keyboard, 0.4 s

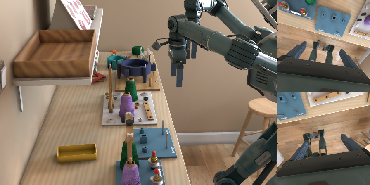R 228 511 1798, 0 100 0, -9 0 100, 110. L 140 529 1498, 0 100 0, -9 0 100, 110. Base. Camera 830, 0 36 93, 100 0 0

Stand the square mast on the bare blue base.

B 52 -48 8.6
